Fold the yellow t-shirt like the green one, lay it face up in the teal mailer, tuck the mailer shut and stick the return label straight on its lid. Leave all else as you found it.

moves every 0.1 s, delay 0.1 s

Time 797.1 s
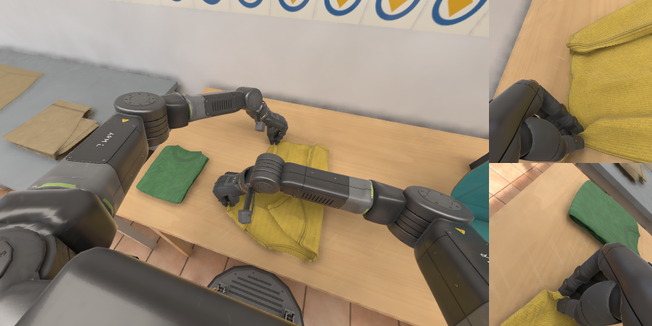C553 R486636309500600500406500535000t515539625i526550626m502550626r487547622l473549609e583586278 L528636373500600500401500484000t515462626i522449626m503449626r487453622l472451609e445567327 E518551

Ri494483492m503489494 Lt504462482i496520491
Ri498481491
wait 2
R501496499501500500500 L499499499
R502490499 L499496499
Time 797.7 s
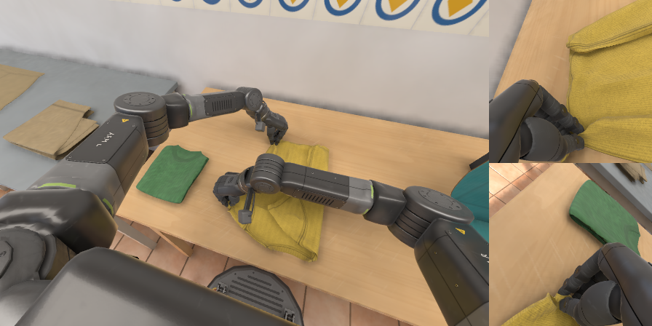C553 R486635309500600500406500535000t513541625i521552626m501550626r487547622l473549609e584586277 L528635373500600500401500484000t515462626i522449626m503450626r487453622l472451609e445566327 E518551

R502485498502501499500 L500493499
R503483497503501499500 L501491499499500500500m502511494
R505482497503500499500 L501490498
R507482497503500499500 L501489498
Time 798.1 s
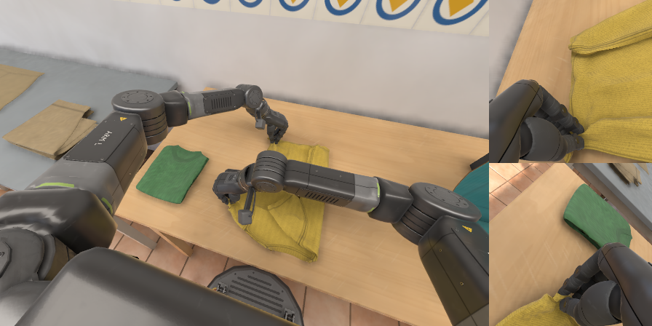C554 R488629309501600504406500535000t513541624i521552626m501550626r487547622l473549609e585583278 L528633373500600499401499484000t515460626i522449626m503452625r487453622l472451609e445565327 E518551

R509482496503500499500 L501489498
R511482495504500499500 L502490499499500500500
R514483494506500498500 L504490498498500501500
R518484492508500497500 L507490497498501501500
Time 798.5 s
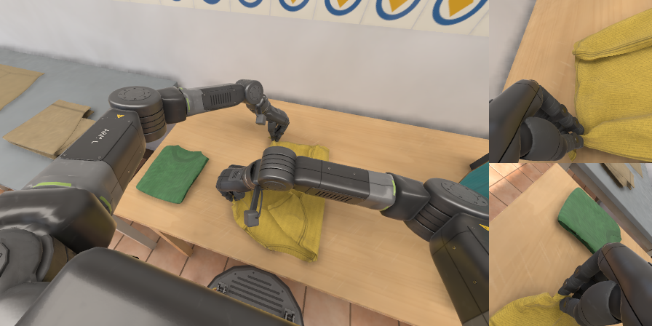C554 R491623307503600509406499535000t513541624i521552626m501550626r487547622l473549609e588581278 L529630373500600498401499484000t515460626i522449626m503452625r487453622l472451609e444564327 E518551

R525485490508500497500 L510491496498502501500
R529485488509500497500 L513491495498502501500
R533488487510500497500 L515492494498502501500
R533492486510500497500 L514494494498501500500
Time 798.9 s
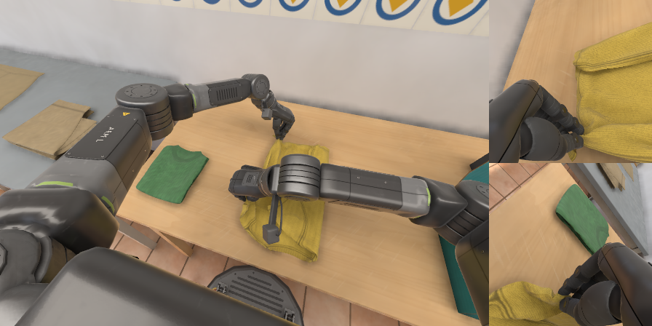C554 R504616304507597523406499535000t513541624i521552626m501550626r487547622l473549609e600577272 L533626371498600495401497486000t515460626i522449626m503452625r487453622l472451609e450562327 E518551

R532498487509500496500 L514498494498501500500
R531503487509500496500 L513501494498502501500
R530507488509500496500 L512503494497502501500
R528508489509500497500e525503472 L512503495
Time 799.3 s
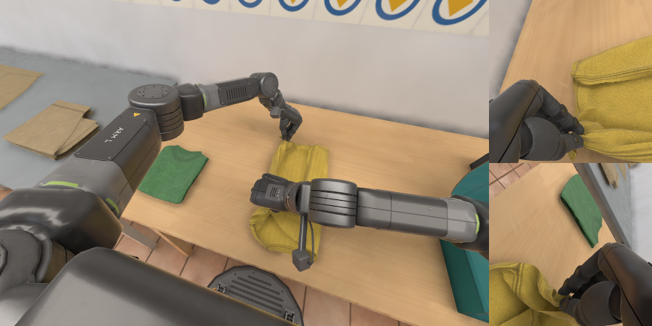C554 R517617299512592536406499535000t513541624i521552626m501550626r487547622l473549609e611577262 L539626369497600491401496489000t515460626i522449626m503452625r487453622l472451609e456563327 E518551

R525510490509500497500e521503473 L510504496498501500500
R522510491509500497500 L509504496498502501500
R518511492507500497500 L507504497
R515511494505500498500 L506504497499502500500
